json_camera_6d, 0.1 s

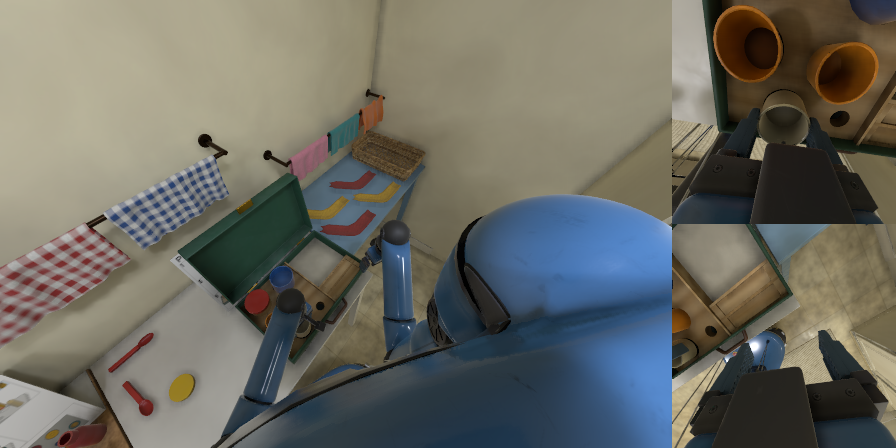R 139 134 797, -9 49 87, 87 -38 31, 94. L -125 351 787, -1 62 79, 61 -62 50, 67. Base. Head -29 51. Camera 925, 1 -62 -79
{"right": {"position": [0.139, 0.134, 0.797], "rotation": [-0.481, -0.784, 0.391, 0.872, -0.382, 0.306], "gripper": 0.094}, "left": {"position": [-0.125, 0.351, 0.787], "rotation": [-0.795, -0.481, 0.369, 0.606, -0.621, 0.497], "gripper": 0.067}, "base": [0.000, 0.000, 0.000], "head": [-0.513, 0.888]}

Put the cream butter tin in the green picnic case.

{"right": {"position": [0.139, 0.134, 0.797], "rotation": [-0.481, -0.785, 0.391, 0.872, -0.382, 0.306], "gripper": 0.094}, "left": {"position": [-0.125, 0.354, 0.789], "rotation": [-0.795, -0.482, 0.369, 0.607, -0.620, 0.497], "gripper": 0.062}, "base": [0.000, 0.000, 0.000], "head": [-0.513, 0.888]}
